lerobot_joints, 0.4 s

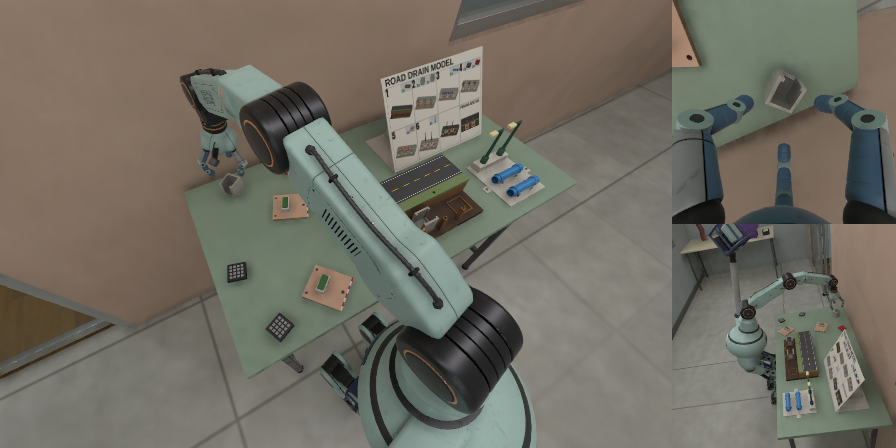R joints 2 52 49 5 61 -26, 686 -5 116, 15 6 -99, 91 38 16, 78, tips 0 -47 147, 40 23 147, -41 24 146. Torso joints 220. Base. Camera 27 162 704, 40 -37 -84, -68 -73 0
{"j1.pos": 1.8, "j2.pos": 52.3, "j3.pos": 48.8, "j4.pos": 4.7, "j5.pos": 60.6, "j6.pos": -26.1, "grip.pos": 55, "thumb_x.pos": 0.0, "thumb_y.pos": -46.9, "thumb_z.pos": 146.8, "index_x.pos": 40.5, "index_y.pos": 23.3, "index_z.pos": 146.6, "middle_x.pos": -40.5, "middle_y.pos": 23.6, "middle_z.pos": 146.4, "t1.pos": 219.7, "forward.pos": 0.0, "left.pos": 0.0, "turn_left.pos": 0.0}

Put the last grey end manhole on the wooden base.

{"j1.pos": 1.5, "j2.pos": 56.7, "j3.pos": 43.2, "j4.pos": 5.0, "j5.pos": 61.5, "j6.pos": -26.4, "grip.pos": 55, "thumb_x.pos": 0.0, "thumb_y.pos": -47.3, "thumb_z.pos": 146.8, "index_x.pos": 40.8, "index_y.pos": 23.0, "index_z.pos": 147.3, "middle_x.pos": -40.8, "middle_y.pos": 23.3, "middle_z.pos": 147.1, "t1.pos": 219.7, "forward.pos": 0.0, "left.pos": 0.0, "turn_left.pos": 0.0}
